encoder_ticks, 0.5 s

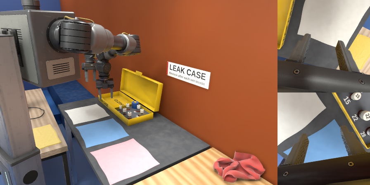R joints 81 -6 -106 86 -71 -13 134, 462 45 959, 10 6 -99, 74 -67 3, 62. L joints 102 31 -125 102 -56 14 61, 494 237 1032, -13 -11 -99, -98 15 11, 50. Torso joints 891. Base. Camera -350 -877 1427, 74 59 -34, 63 -78 1
2973,1985,837,3030,1242,1895,3571,62,3209,2403,623,3208,1408,2202,2742,50,891,0,0,2048

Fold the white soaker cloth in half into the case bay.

3002,1924,798,3076,1240,1967,3537,62,3134,2403,625,3234,1401,2034,2589,50,891,0,0,2048
